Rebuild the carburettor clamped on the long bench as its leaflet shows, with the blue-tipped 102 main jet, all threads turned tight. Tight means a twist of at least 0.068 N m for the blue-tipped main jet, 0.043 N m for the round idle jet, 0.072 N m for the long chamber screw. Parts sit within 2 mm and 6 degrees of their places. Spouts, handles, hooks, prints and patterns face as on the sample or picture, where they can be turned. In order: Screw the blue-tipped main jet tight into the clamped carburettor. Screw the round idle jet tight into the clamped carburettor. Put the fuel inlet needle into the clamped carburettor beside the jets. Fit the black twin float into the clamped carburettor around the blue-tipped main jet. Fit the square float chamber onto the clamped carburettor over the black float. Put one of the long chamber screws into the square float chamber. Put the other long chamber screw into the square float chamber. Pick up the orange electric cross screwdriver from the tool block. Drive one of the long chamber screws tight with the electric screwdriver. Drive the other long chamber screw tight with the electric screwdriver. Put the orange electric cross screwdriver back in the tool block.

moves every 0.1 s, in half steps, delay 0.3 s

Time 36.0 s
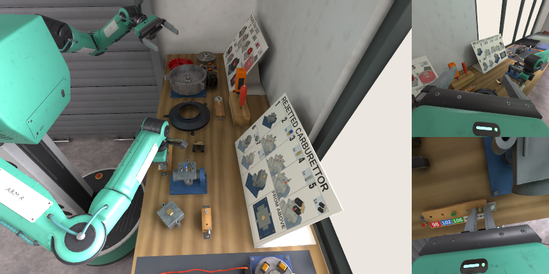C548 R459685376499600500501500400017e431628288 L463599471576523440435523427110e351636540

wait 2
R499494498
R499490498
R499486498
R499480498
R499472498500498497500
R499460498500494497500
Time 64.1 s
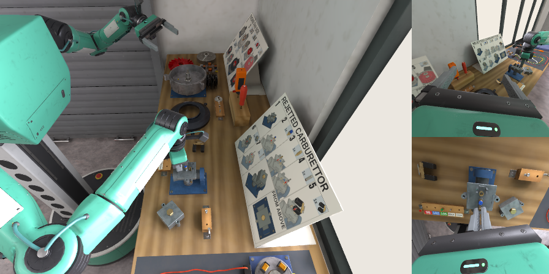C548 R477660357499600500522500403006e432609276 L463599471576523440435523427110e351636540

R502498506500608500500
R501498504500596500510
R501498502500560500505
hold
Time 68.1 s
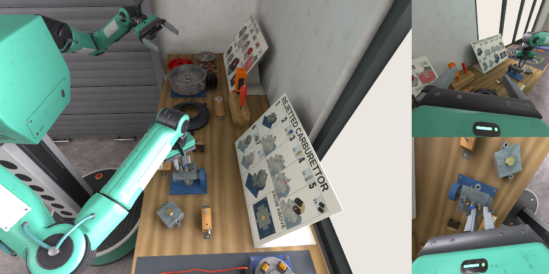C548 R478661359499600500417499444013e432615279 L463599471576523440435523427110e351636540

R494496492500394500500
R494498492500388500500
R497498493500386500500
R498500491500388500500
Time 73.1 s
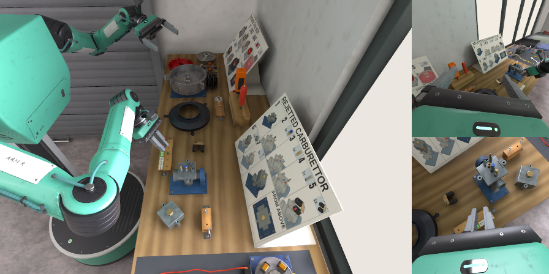C548 R462660380553583481466500406015e444602298 L463599471576523440435523427110e351636540

R499546508496470473500
R499544508499472473500e503506513
R498536507500476477500e518458542
R501526504500482484500e529414574
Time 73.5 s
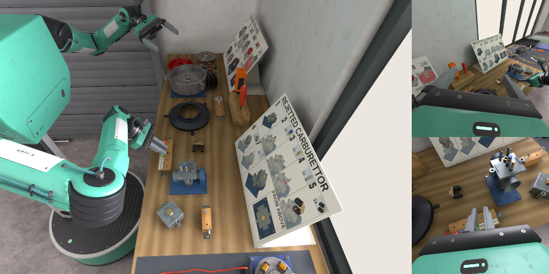C548 R461670383571570491488500401015e445602302 L463599471576523440435523427110e351636540

R503512500499492493500e520430561
R500502497e507470525
R498498494500500500500
hold
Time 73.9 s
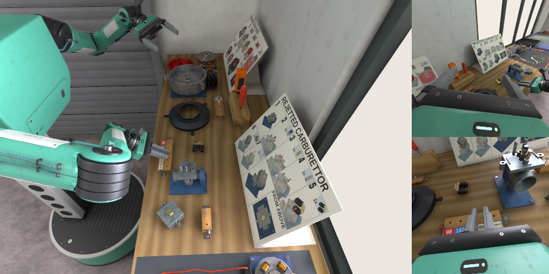C548 R461677385581559503503500400015e449595311 L463599471576523440435523427110e351636540

hold
R496508501e500506513
R494520502e502506519
R496524501e503504526
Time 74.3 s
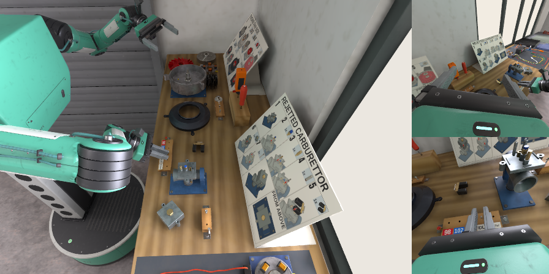C548 R462678384582558504504500400015e449591314 L463599471576523440435523427110e351636541

R497520497e502502524
R499512498e501500514
hold
hold
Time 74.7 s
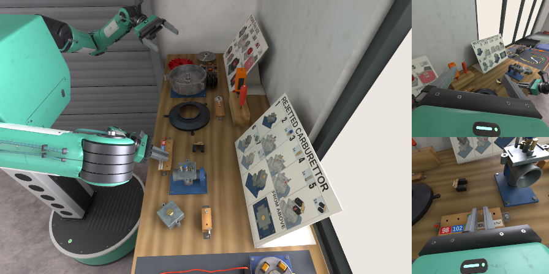C548 R461682385581558504504500400015e450591318 L463599471576523440435523427110e351636540

hold
hold
R497498497500502500485
hold
R497498497500500500500
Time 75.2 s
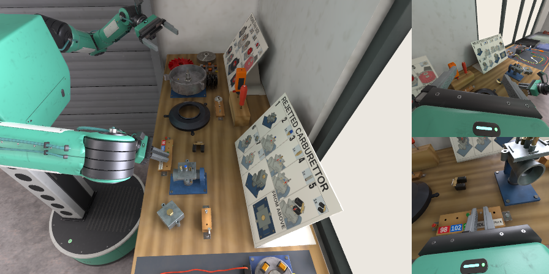C548 R461683385581558504504500400015e450591319 L463599471576523440435523427110e350636540

hold
hold
hold
R499494498
R499490498
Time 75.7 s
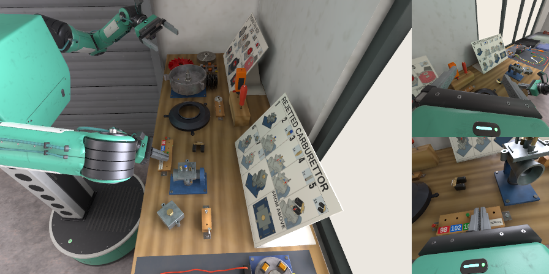C548 R461683385581558503504500400003e450591319 L463599471576523440435523427110e351636540

R499484498
R497480497
R497470497
R497458497
R501440494e502456496
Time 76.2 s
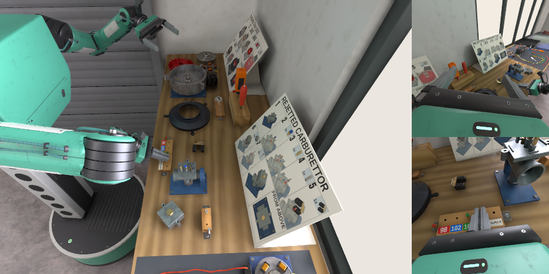C548 R461683385580560503504500400003e450591319 L463599471576523440435523427110e351636540

R507440492e498444488
R507458492e497464487
hold
hold
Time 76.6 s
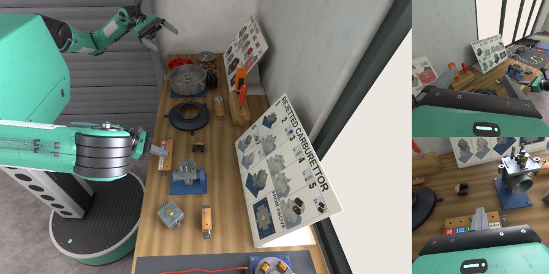C548 R461674384581558503504500400000e450586317 L462599471576523440435523427110e350636540

hold
hold
R497504500500500500510
R497512500500500497509
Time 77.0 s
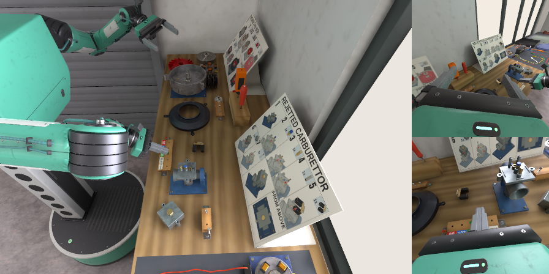C548 R462670383581558503504500400000e450581315 L463599471576523440435523427110e350636540

R496518501
R496520501500500497504
R497520503
R495522504500500497503
R497518503e501516517
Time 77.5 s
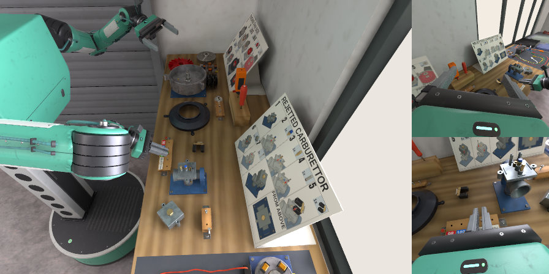C548 R462673384582557503504500400008e450584317 L463599471576523440435523427110e350636540

R496514501500500497500e503506516
R497506500e502500512
Re501498504
hold
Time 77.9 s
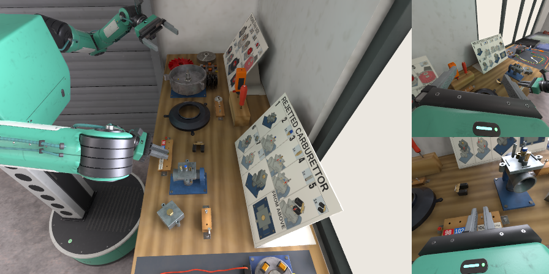C548 R462678385583556503504500400015e450588319 L463599471576523440435523427110e351636540

hold
R499508498e501502507
R499518498e501504520
R499522498e502502522
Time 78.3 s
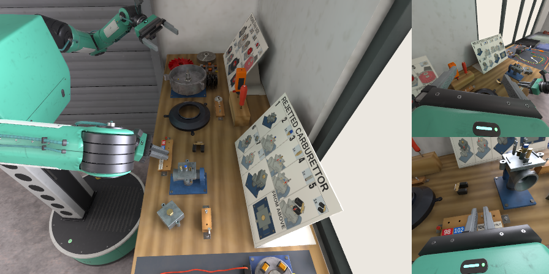C548 R461679385583555503504500400015e450588321 L463599471576523440435523427110e351636540

R497520497e501504517
Re500502513
R499502498
hold
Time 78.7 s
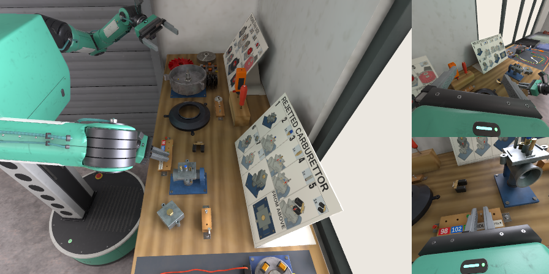C548 R462682385583555503504500400015e450589324 L463599471576523440435523427110e350636540

hold
R496498498
R496498498500500500485
hold
hold
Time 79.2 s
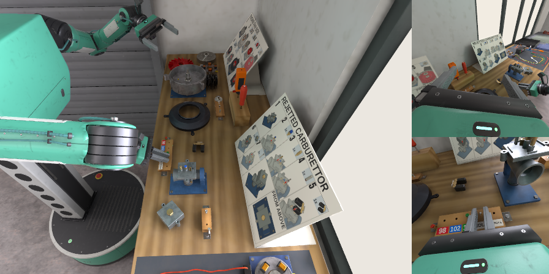C548 R461684385583555503504500400015e451589325 L463599471576523440435523427110e350635540

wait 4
R497496500
hold
R497494500
R496492498
hold
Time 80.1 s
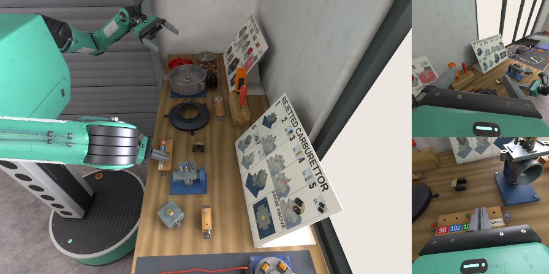C548 R461684385583555503504500400003e451589325 L463599471576523440435523427110e350636540

hold
R497490500
R497488500
R497486500
R497484500
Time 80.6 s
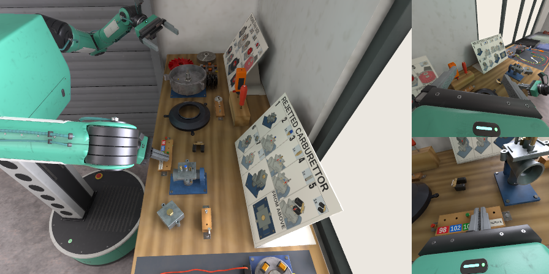C548 R461683385583556503504500400003e451589325 L463599471576523440435523427110e350636540

R497482500
R497480500
hold
hold
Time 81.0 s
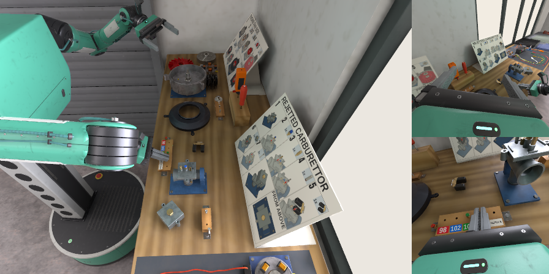C548 R461683385582557503504500400003e451588325 L463599471576523440435523427110e350636540

hold
R497486497505500493500e502484509
R498488494511500494500e502474519
R497490493515500496500e501460533
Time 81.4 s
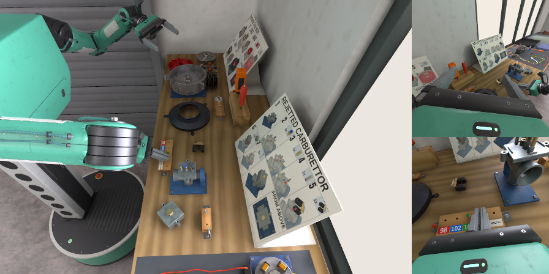C548 R461683385582557503504500400003e451588324 L463599471576523440435523427110e350636540

R497490490515500496500e499450550
Re499464540
R498490491
R498490491500502497500
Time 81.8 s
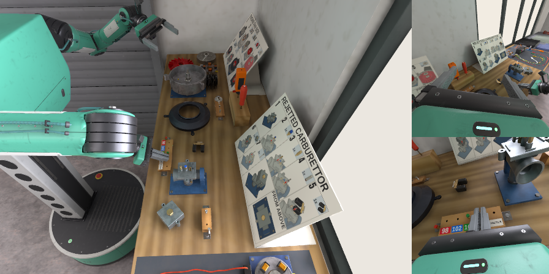C548 R461683385582556508504508400003e451583328 L463599471576523440435523427110e350636540

hold
hold
R498490494492502496500
R499490498485502497500e499508511
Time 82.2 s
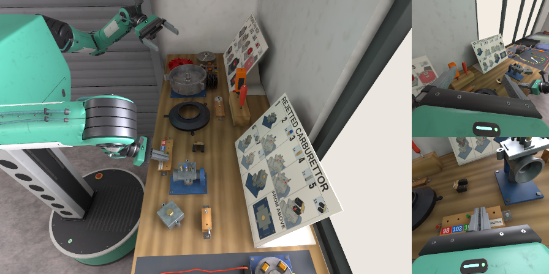C548 R461683384582556510505510401003e451579332 L463599471576523440435523427110e351636540

R497490503479502496500e501514507
R497490505478502495500e501524504
R498490507481500495500e501518504
R498490507486498496500e500516503
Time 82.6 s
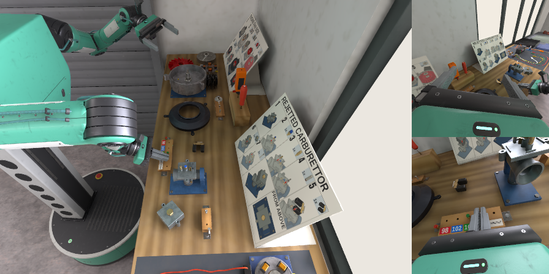C548 R461683385582557505504503400003e451579333 L463599471576523440435523427110e350636540

R497490503497498497500
R497490500510500497500
R498490494520500497500
R498490491526500497500e499496470
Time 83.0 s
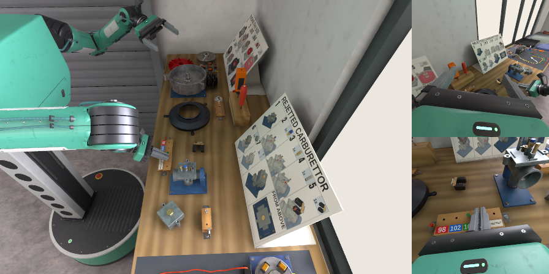C548 R461683385583556497504490401003e451583333 L463599471576523440435523427110e351636540

R497490490523500497500e500472500
R498490491515500496500e499460531
R498490494500500497500
R499490498489502496500e499496518
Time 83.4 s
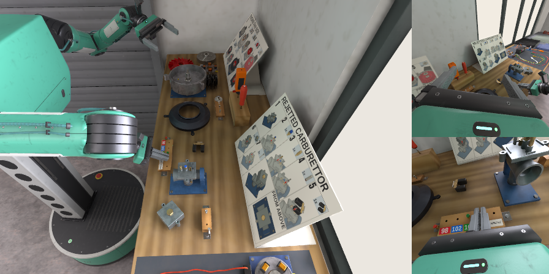C548 R461682385582556506504505400003e451584328 L463599471576523440435523427110e350636540

R497490503481502495500e500514510
R497490505476500496500e501518507
R498490507479500496500e501516507
R498490507485500497500e499516506
